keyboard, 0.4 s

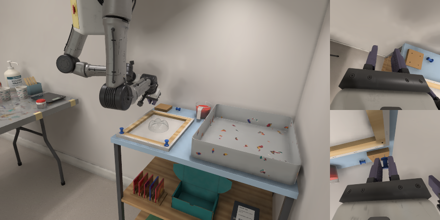R -57 431 1186, 11 83 55, -93 -11 35, 17. L -169 365 1305, 22 61 76, 96 0 -27, 36. Base. Camera 518, 1 38 93, 100 -3 0

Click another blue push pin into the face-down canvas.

R> a3 f10 w2 k1 q3 l4 x17
